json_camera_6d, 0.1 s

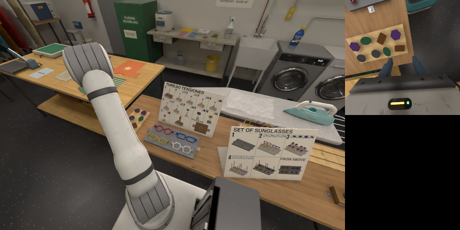R -368 12 846, 0 70 71, -51 61 -60, 53. Base. Head -69 46. Camera 1634, 0 -69 -72
{"arm": {"position": [-0.368, 0.012, 0.846], "rotation": [0.859, 0.366, -0.358, -0.512, 0.610, -0.605], "gripper": 0.053}, "base": [0.000, 0.000, 0.000], "head": [-1.204, 0.803]}

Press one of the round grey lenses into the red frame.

{"arm": {"position": [-0.351, 0.001, 0.899], "rotation": [0.859, 0.368, -0.356, -0.513, 0.614, -0.600], "gripper": 0.053}, "base": [0.000, 0.000, 0.000], "head": [-1.204, 0.803]}
